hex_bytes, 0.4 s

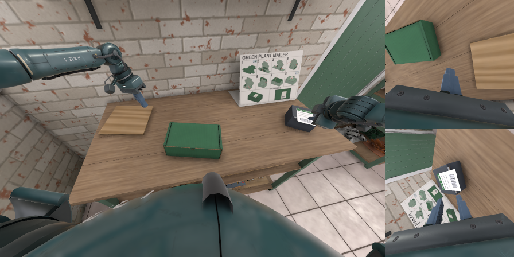R 527 372 419, 33 67 66, -36 74 -57, 32. L -216 350 462, 30 95 -2, -83 27 49, 0. Base. Head 8 48. Camera 532, 0 74 67, 100 0 0

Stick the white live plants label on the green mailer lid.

90580682A89B7CF759B66800800800800800800FFF800800800800800
